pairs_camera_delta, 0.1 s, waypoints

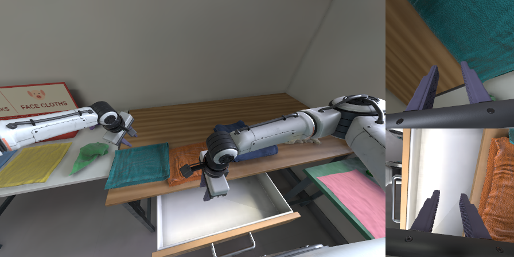R 46 233 479, -8 73 68, -21 -68 71, 39. L -310 57 651, -9 41 91, -33 85 -42, 43. Base. Head -12 42. Camera 1370, 0 -74 -67

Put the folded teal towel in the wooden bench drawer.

R: position x=-24 y=-8 z=+10 rotation rx=-2.5 ry=+0.9 rz=-0.9 grip=+3 | L: position x=+2 y=+0 z=+4 rotation rx=-0.6 ry=+2.4 rz=+4.9 | base forward=+0 left=+0 turn_left=+0.0 | head pan=+0.1 tilt=-0.1
